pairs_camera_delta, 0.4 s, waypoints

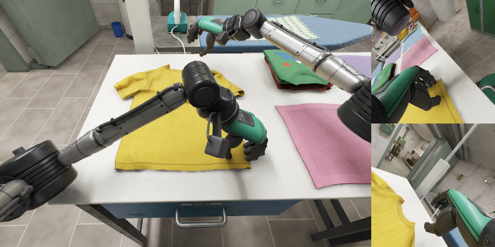R 39 -274 626, -35 29 89, -62 -79 2, 47, tips 15 16 125, 21 78 126, 4 78 126, -13 78 122, -28 80 110. L 126 75 418, 0 65 76, -100 0 0, 31, tips 15 -24 124, 21 -70 125, 4 -70 125, -13 -70 121, -28 -72 109. Base. Head 0 42. Camera 1283, 0 -65 -76

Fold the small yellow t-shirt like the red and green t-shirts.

R: position x=+110 y=+77 z=-71 rotation rx=-6.7 ry=-4.6 rz=-18.3 grip=+1 thumb thumb_x=+0 thumb_y=+1 thumb_z=+0 index index_x=+0 index_y=-1 index_z=+0 middle middle_x=+0 middle_y=-1 middle_z=+0 ring ring_x=+0 ring_y=-1 ring_z=+0 little little_x=+0 little_y=-1 little_z=+0 | L: position x=+0 y=+2 z=+2 rotation rx=-0.1 ry=-0.1 rz=+0.0 grip=+1 thumb thumb_x=+0 thumb_y=+1 thumb_z=+0 index index_x=+0 index_y=+0 index_z=+1 middle middle_x=+0 middle_y=-1 middle_z=+0 ring ring_x=+0 ring_y=+0 ring_z=+0 little little_x=+0 little_y=+0 little_z=+0 | base forward=+0 left=+0 turn_left=+0.0
